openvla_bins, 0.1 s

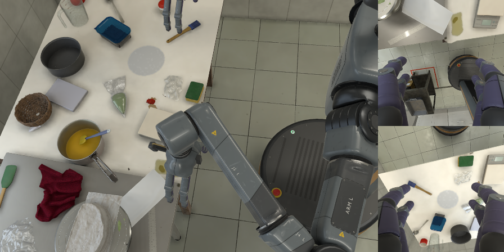R -26 -417 1352, 10 47 88, -36 84 -41, 139, tips 22 -79 176, 22 79 176, -22 79 176, -22 -79 176. L -4 139 1085, 10 46 88, 34 -85 41, 151, tips 22 88 176, 22 -88 176, -22 -88 176, -22 88 176. Camera 1952, -10 -47 -88

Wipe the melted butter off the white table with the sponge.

129 135 131 126 135 138 208 128 130 127 128 124 127 128 124 127 128 132 127 125 135 124 128 128 128 255 128 128 128 128 128 128 128 128 128 128 128 128
